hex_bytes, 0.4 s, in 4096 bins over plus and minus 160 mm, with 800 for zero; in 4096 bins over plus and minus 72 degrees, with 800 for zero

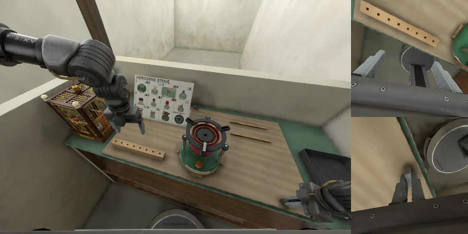R 486 611 93, -18 98 10, -48 0 -88, 9. L -190 391 309, 0 100 0, 100 0 -8, 97. Base. Head 0 45. Camera 651, 0 71 70, 100 0 0

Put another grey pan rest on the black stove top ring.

6C078364880180080FFF78008008008008008001F0800800800800800
